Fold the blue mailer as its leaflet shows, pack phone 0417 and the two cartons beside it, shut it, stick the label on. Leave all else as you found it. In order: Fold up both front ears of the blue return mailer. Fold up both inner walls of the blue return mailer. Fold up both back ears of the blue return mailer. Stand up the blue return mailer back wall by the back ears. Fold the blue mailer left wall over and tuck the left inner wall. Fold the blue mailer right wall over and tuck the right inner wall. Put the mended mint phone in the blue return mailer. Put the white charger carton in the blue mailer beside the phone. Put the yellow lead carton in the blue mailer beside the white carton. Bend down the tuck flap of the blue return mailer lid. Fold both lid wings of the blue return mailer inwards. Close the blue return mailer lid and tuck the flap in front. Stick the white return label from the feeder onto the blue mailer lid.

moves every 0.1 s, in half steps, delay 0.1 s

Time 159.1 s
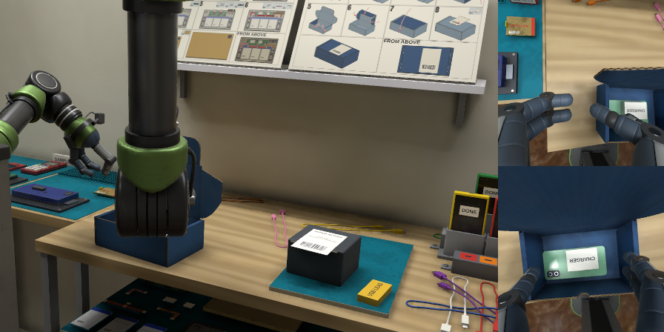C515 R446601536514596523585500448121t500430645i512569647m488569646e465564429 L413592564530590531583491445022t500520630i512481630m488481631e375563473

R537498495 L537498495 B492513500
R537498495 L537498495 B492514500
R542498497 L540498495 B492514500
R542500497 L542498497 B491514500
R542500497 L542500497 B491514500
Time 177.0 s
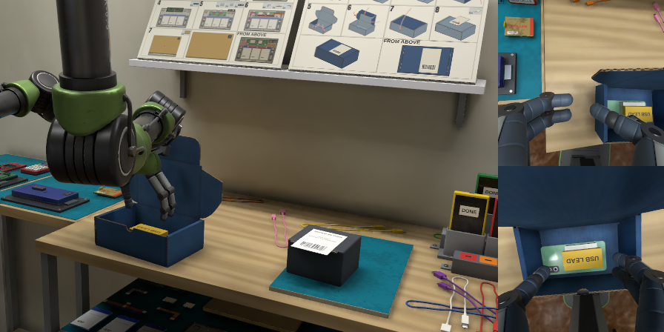C515 R446602535509599515585500448091t500446645i512554647m488553647e445547432 L414592564530590531583491445022t500520630i512481630m488481631e349546477

hold
R500496497502498499500t500501500 L500496497503504500500t500501500i500499501m500499500
R507488484512482493500t500509500i500491500m500491500 L504484502515520506500t500506500i500494501m500494500
R519478469525462487500t500512500i500488500m500488500 L508472506529538513500
R526470456534448482500t500512500i500488500m500488500 L512462511540552517500i500495500
R529468453539446481500t500512500i500488500m500488500 L513460513544558519500
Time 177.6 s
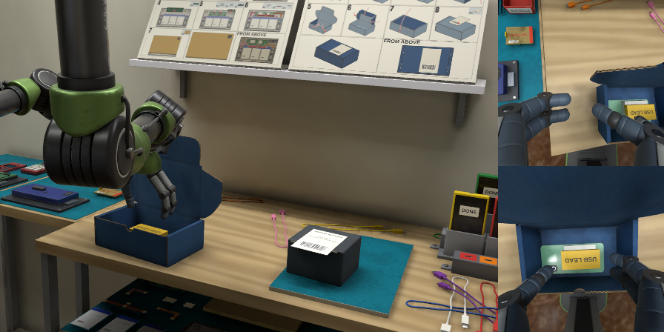C515 R447601533511597521590500455078t500452645i512547647m488547647e444547428 L415590565531589534578497437030t500524630i512478631m488477631e349546478

R526474456537454485500t500512500i500488500m500488500 L513460513545560520500
R525480461533464493500t500501500i500499500m500499500 L513460513543562521500
R523490468531480506500t500505499i500496499m500496499 L513460513543560521500
R523498474527496517500t500501500i500499500m500499500 L513460513543560521500
R521506475526508525500t500505500i500496500m500496500 L519462510542560523500
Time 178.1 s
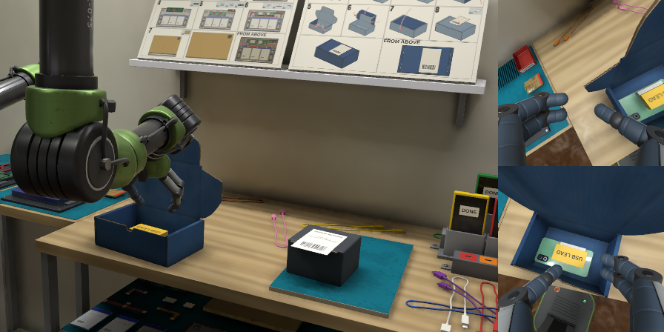C515 R453595525507587548599500485056t500464645i512536647m488536647e440546413 L417582568537580547542531415034t500526630i512475631m488475631e350547482

R519510476523516531500 L524462507543558527500
R519512476521518532500 L531464503541556531500
R519512479521518532500t500505499i500495499m500495499 L534464501542554535500
R516512482518516529500t500501500i500499500m500499500 L540466498540552537500
R513510487516514523500t500505499i500496499m500496499 L543468496540550537500
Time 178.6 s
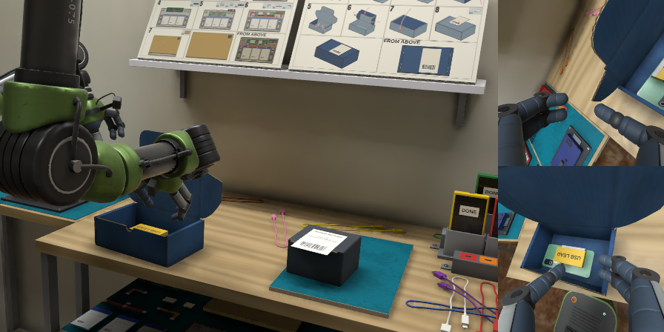C515 R457597522496579561595521479047t500468645i512533647m488532647e435545408 L422575570543573553501558419034t500526630i512475631m488475631e352547486

R508508491t500498501i500500501m500500501 L551476487533538530500
R503506495 L559484475522526521500
R499504496 L568492463512514511500
R499506498 L571498455
R499512498 L574502452
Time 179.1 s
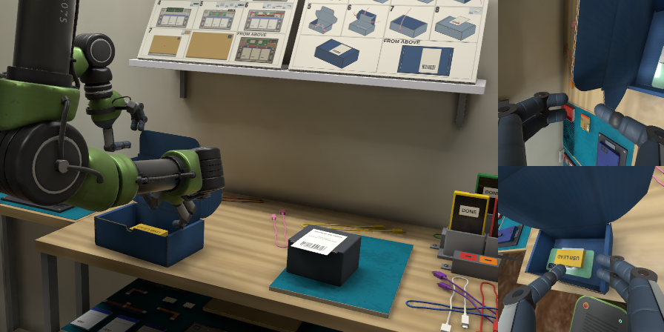C515 R459599520491573568590535475044t500469646i512531647m488530647e432545408 L433570568543569557466572439034t500526630i512475631m488475631e357547490

R499520498 L571502455
R499516498 L550502467
hold
R499504498m500502500 L506500492
hold
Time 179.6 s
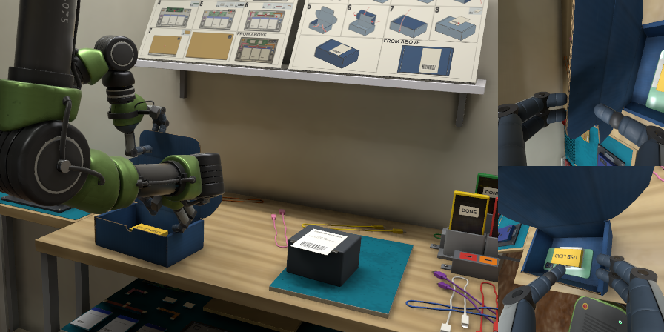C515 R459601520491573568590535475044t500469646i512531647m488528646e433545408 L447570559543569558464572441034t500526630i512475631m488475631e361546492

Rm500503500
Rm500504501
Lt500495500i500505500m500505500
Rm500504501 L499498498503500497500
Rm500505501 Lt500495500i500505500m500505500
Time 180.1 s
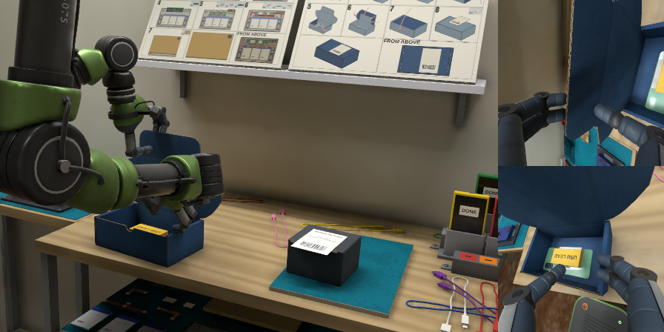C515 R459602520491573568590534475044t500469646i512531647m488528646e433545408 L447570559543569558464572441032t500525630i512476631m488476631e361546492

L499498498506500498500t500495500i500505500m500505500
L499500498506500498500t500495500i500505500m500505500
Rm500506502 L499500498506500498500t500495500i500505500m500505500
L499498498505500496500t500495500i500505500m500505500
L499498498505500496500t500495500i500505500m500505500
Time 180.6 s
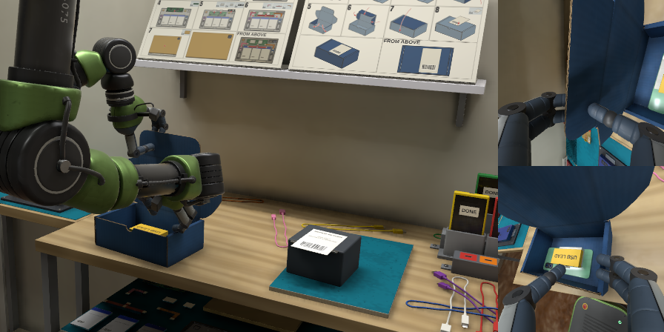C515 R459602520491573568590534475044t500469646i512531647m488529646e433545408 L447570559545567560465574443017t500517630i512484631m488483631e360547491

Rm500507502 L497498497506500495500t500499500i500505500m500505500
L495498494509500495500i500500499m500502500
L492500491512500493500t500493496i500505497m500504498
L491502486515500490500t500487491i500509494m500507495
Rm500508501 L490504485523500487500t500483488i500513493m500511493
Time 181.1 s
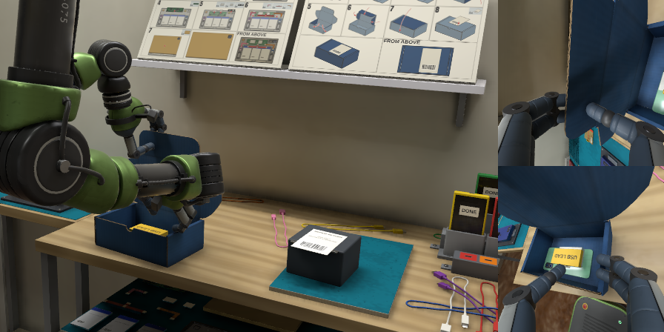C515 R459601520491573568590534475044t500469646i512531647m488529646e433545408 L447570558546563562467578446012t500516630i512486631m488487631e356547489

L489506483532500482500t500486491m500511493
L486508480539500476500t500490495i500513493m500511494
L486512480550500469500t500492497m500512493
Rm500508502 L485518479559500465500i500513492
Rm500509502 L484524480565502462500
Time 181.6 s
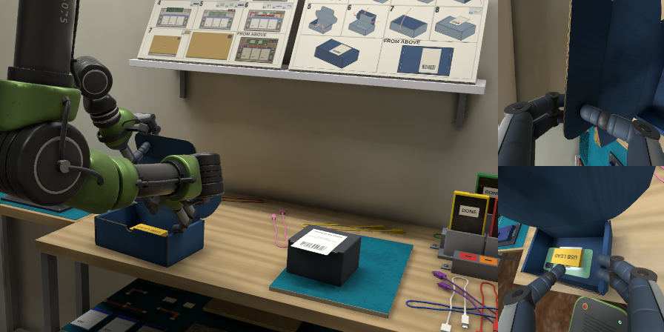C515 R459601520491573568590535475044t500469646i512531647m488530646e433545408 L445571555553540575480592466003t500508625i512487631m488488630e343546482

L484534480563502464500
L485544481554502468500
Rm500509501 L490552485539504476500
L494556492526504484500
L499548498t500492497i500509496m500509495
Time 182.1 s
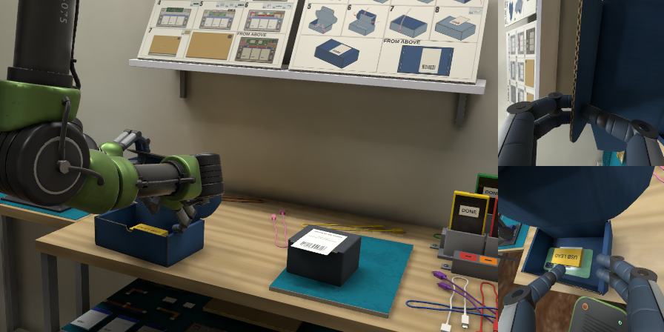C515 R459601519491572568590535475044t500469646i512531647m488530647e433545408 L443576551557493582503600506000t500507625i512492628m488492628e330544480

Rm500509501 L500532500m500509496
L501518502502500499500
Lt500491494m500510494
Li500510495m500511494
hold
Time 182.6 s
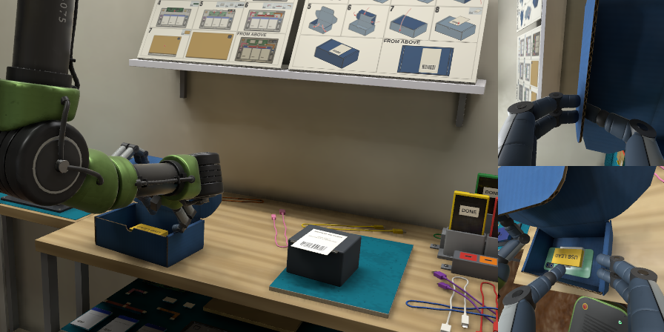C515 R458601520491572568591534475045t500469646i512531647m488531647e433545408 L442581551558486580507599512000t500508628i512491629m488491629e331544480

hold
L498500501488500507500t500495497i500505498m500506497
L498492501477498513500t500499500i500501500m500501500
L498488501470498520500t500502500i500499500m500499500
R500504497 L498484501465498521500t500503500i500497500m500497500
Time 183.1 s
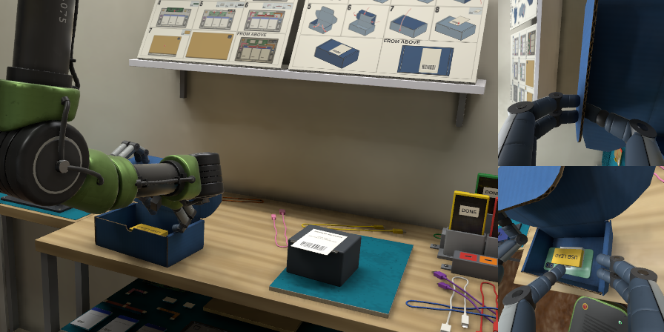C515 R459601520491572568590534475045t500469646i512531647m488530646e433545408 L442581551558491581505600508000t500508628i512491629m488491629e330544480

R505496493 L497478503456500528500t500504500i500496500m500496500
R513484487 L497470503446500532500t500509500i500491500m500491500
R525464480499496496500 L492462506439502537500t500517501i500482501m500482501
R536450478501492489500m500502501 L483460511437502536500t500519501i500478500m500479500
R544446487501480473500m500495499 L458464527443502534500i500485501m500487501
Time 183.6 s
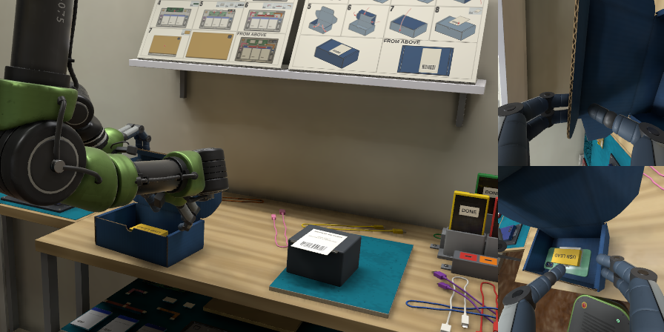C515 R461598518491573568591534476048t500469646i512531647m488538648e432545408 L441576552554534577482594471026t500521629i512478630m488478630e334545479

R546452499500470459500m500493499 L432472540449500529500i500495500m500495500
R546458512501462448500 L415484551457498520500
R545460517502458442500 L416496556458494509500
R546462519502458439500 L438510551457486494500
R546462519502456439500m500499500 L467522542454478478500
